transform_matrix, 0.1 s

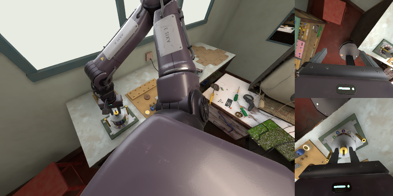R 387 -256 116, -1 0 -100, 77 63 0, 33. L 494 180 336, 0 0 -100, 0 -100 0, 110. Base. Head -63 50. Camera 90 -69 612, 28 -57 -77, -89 -45 0
right matrix: -0.633 0.774 -0.006 0.387 0.774 0.633 0.002 -0.256 0.005 -0.003 -1.000 0.116; gripper: 0.033
left matrix: 1.000 0.001 -0.002 0.494 0.001 -1.000 0.001 0.180 -0.002 -0.001 -1.000 0.336; gripper: 0.110
base: 0.000 0.000 0.000
head: -1.106 0.880

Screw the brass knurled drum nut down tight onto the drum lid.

right matrix: -0.645 0.765 -0.007 0.388 0.765 0.645 0.001 -0.256 0.005 -0.005 -1.000 0.117; gripper: 0.000
left matrix: 1.000 0.000 -0.001 0.494 0.000 -1.000 0.000 0.180 -0.001 0.000 -1.000 0.336
head: -1.105 0.879
